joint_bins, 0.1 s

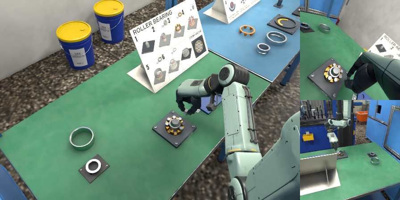R joints 42 -2 109 29 -84 -52, 462 -199 91, 0 -1 -100, 98 22 0, 2, tips 19 41 148, 21 69 150, 8 54 76, -13 51 67. Torso joints 750. Camera 108 288 818, 50 -43 -76, -64 -77 1

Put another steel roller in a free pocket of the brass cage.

121 124 132 128 129 128 0 128 128 128 128 128 128 128 128 128 128 128 128 128
